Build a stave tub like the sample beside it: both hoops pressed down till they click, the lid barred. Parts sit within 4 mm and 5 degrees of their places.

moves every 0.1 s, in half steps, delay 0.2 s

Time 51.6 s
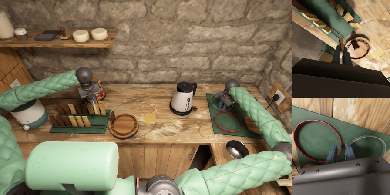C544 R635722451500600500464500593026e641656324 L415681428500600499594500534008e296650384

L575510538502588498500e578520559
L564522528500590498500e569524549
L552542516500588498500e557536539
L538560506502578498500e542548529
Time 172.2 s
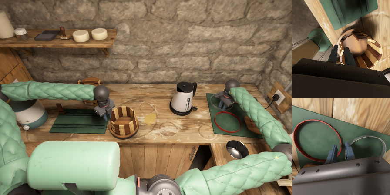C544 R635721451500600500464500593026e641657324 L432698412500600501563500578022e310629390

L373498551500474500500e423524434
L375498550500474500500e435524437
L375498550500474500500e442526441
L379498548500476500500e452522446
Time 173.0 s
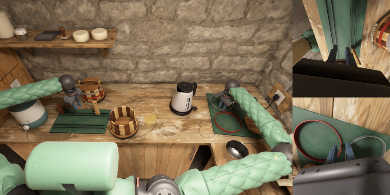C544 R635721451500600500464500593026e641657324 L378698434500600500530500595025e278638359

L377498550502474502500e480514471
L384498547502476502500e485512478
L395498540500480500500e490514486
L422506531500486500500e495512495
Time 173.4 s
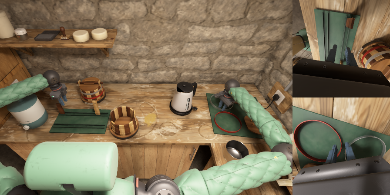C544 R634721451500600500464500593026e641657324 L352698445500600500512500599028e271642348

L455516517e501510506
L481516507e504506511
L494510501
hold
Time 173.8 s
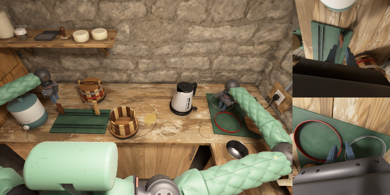C544 R634721451500600500464500593026e641657324 L337700451500600499503501600028e268645344

hold
L498498498
hold
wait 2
L499518496502500500496
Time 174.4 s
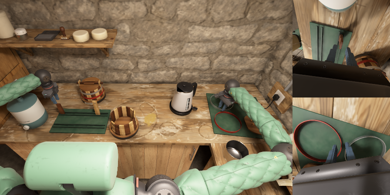C544 R634721451500600500464500593026e641657324 L337701451500600500503500600028e268645344

L499540496502498500492
L496548497
L498544498
L498532498
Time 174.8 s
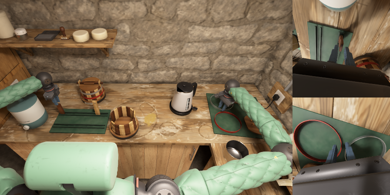C544 R635721451500600500464500593026e641657324 L337707451500600501502499600020e268647344

L498522498e508502515
L498510498
hold
hold
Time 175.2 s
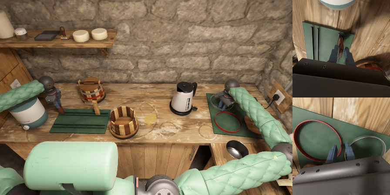C544 R634721451500600500464500593026e641657324 L337714451500600500502500600020e267649345

L498498498500500500480
hold
hold
hold
hold
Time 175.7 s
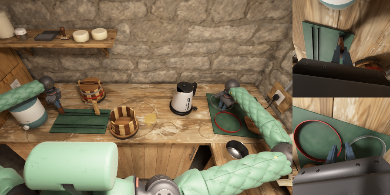C544 R634721451500600500464500593026e641657324 L337714451500600500502500600008e268649345

hold
L499470496500502500500
L507442493500506500500
L548440477500524500500
L591460461500542500500e521478534
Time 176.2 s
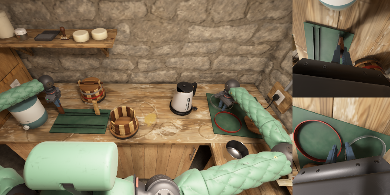C544 R634721451500600500464500593026e641657324 L337710451500600500504500600008e268649345

L618476453500550500500e529478547
L627490451498548500500e534484556
L627498449498548498500e539484561
L628500447500548498500
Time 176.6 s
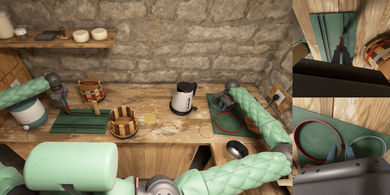C544 R635721451500600500464500593026e641657324 L354703444499600501529500596008e271644349

L626498446500548498500
L626498446500548500500e557484576
L628498447498548500500e570482584
L627498449498546500500e574486584
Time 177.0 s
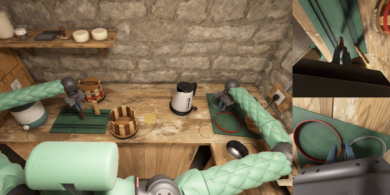C544 R634721451500600500464500593026e641657324 L386703432500600501565500576008e279641361

L627500449500548498500e580488583
L625498448500546498500e587488582
L613498451500530498500e587492576
L602500455500516498500e587488568
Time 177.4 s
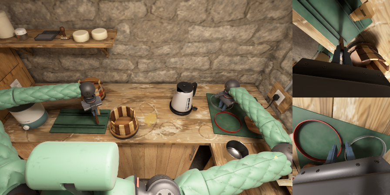C544 R635722451500600500464500593026e641657324 L415703422499600501588500548008e294636378

L573506471e569496551
L547516483
L522516491
L505512497
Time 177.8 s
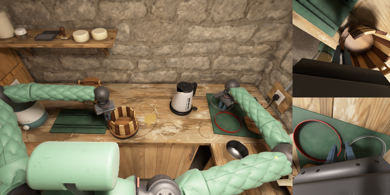C544 R635722451500600500464500593026e641657324 L433704415500600501592500538008e310633391

L498506498500500500500
hold
hold
hold
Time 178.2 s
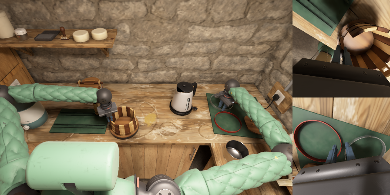C544 R634721451500600500464500593026e641657324 L436707414500600500592500538008e313635394

hold
L500498500
L502500500
L504502499
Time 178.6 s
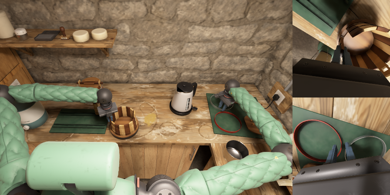C544 R635722451500600500464500593026e641657324 L437707414500600500592500538008e313635394

L504502499
L502502498
L498504498
L496506497
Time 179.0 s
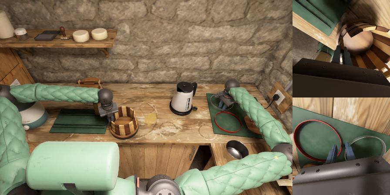C544 R635721451500600500464500593026e641657324 L438708414500600500592500538008e314635395

L498508498
L498508498
L498506498
L498506500
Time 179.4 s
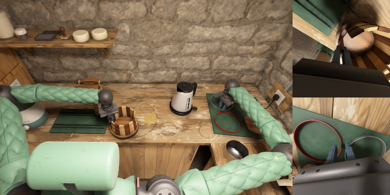C544 R634721451500600500464500593026e641657324 L438710414500600500592500538008e314636395

L498508500
hold
hold
hold
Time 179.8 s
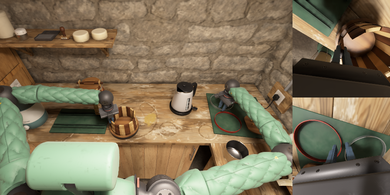C544 R635721451500600500464500593026e641657324 L438712414500600500592500538008e314638395

L498498498502500500514
hold
hold
hold
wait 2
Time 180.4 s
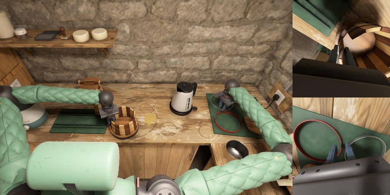C544 R635721451500600500464500593026e641657324 L438712414500600500592500538022e314638395

hold
hold
hold
hold
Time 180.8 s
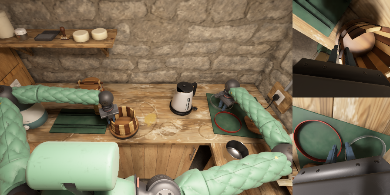C544 R635721451500600500464500593026e641657324 L438712414500600500592500538022e314638395

L498470498
L496440501500496500500e503474496
L486412510500470500500e496454485
L472400524500440500503e486444474
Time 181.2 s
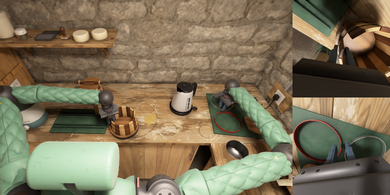C544 R634722451500600500464500593026e641657324 L438710414500600500592500538022e314637395

L448420549500424500500e475460468
L426444574500418500500e465480466
L412472588500418500500e464496470
L409490591500424500500e469506477
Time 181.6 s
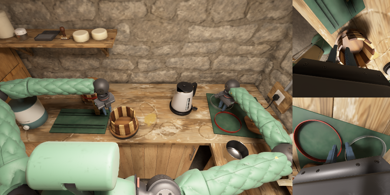C544 R635721451500600500464500593026e641657324 L432692420500600500572500569025e310626388

L413498590500430500500e476510484
L423500581502440500503e483508489
L443506558502460500500
L465514533502480500500
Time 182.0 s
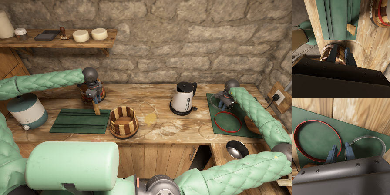C544 R634721451500600500464500593026e641657324 L415688438500600500528500596025e301626381

L482516513
L493512503
hold
hold
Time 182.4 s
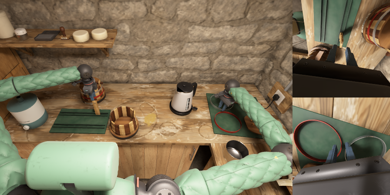C544 R635721451500600500464500593026e641657324 L405691449500600500503500600028e298628379

hold
L497522495500500500496
L497546495498500500492
L496558497e511526520
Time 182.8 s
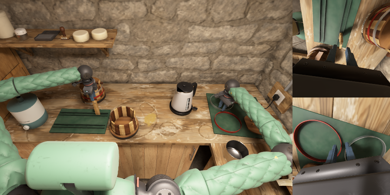C544 R634721451500600500464500593026e641657324 L405692449500600501503499600028e298628379

L498552500500500500495e511520518
L499542496
L499526496
L498510498
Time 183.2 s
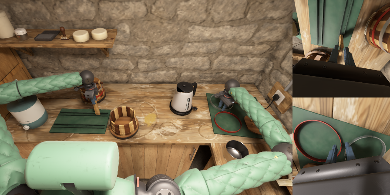C544 R634721451500600500464500593026e641657324 L404703449500600499503501600019e298633381

hold
hold
L496498497500500500481
hold
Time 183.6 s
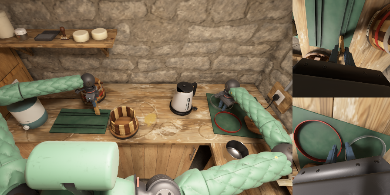C544 R635721451500600500464500593026e641657324 L405707449500600500503500600019e298635382

hold
hold
hold
hold
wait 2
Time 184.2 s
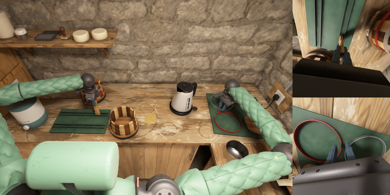C544 R635721451500600500464500593026e641657324 L404707449500600500503500600008e298635382

L498472498
L498444498502506500500
L501424494502532500500e512474502
L505414491500560500500e512474502
L517422480500576500500e517482509
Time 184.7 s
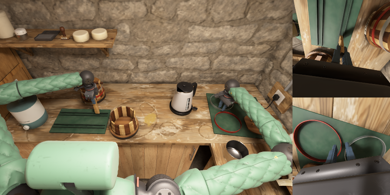C544 R634721451500600500464500593026e641657324 L404700449500600500508500600008e298633381

L529438468500584500500e520488513
L544462452500584500500e525494520
L556478440500586500500e528502527
L565490431498584500500e532504531
